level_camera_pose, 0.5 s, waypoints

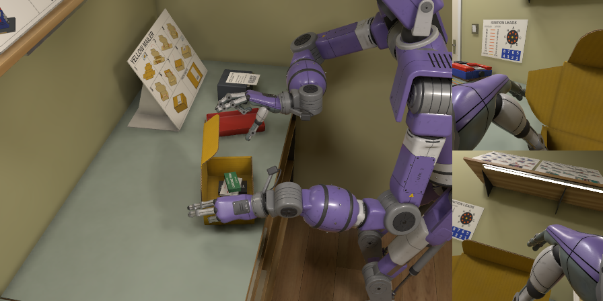R -11 868 1245, -75 61 -24, -65 -74 16, 96, tips 15 -12 123, 23 106 124, 7 106 126, -10 40 65. L -80 1005 1050, -57 63 52, 81 32 49, 96, tips 20 12 122, 24 -104 125, 6 -106 126, -10 -40 66. Base. Camera 1921, -2 61 79, 100 4 0
R497717561425561476435426516096t500500500i500500500m500500500r500500500 L480751512443563552581532549096t500500500i500500500m500500500r500500500 B500500500

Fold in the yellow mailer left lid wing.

R498727583436565459423452542096 L480752512443564552581533548096t490503498i500499499
